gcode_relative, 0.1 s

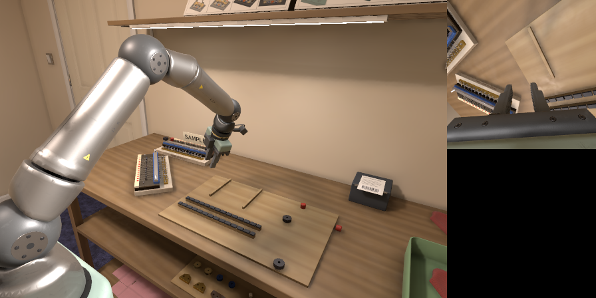R 642 41 926, 5 38 -92, -42 -83 -37, 32. Base. Camera -76 -494 1343, 77 51 -38, 55 -83 0

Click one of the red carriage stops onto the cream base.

G91 G1 X2.8 Y-28.0 Z0.0 A2.7 B3.4 C-6.7 S32.7
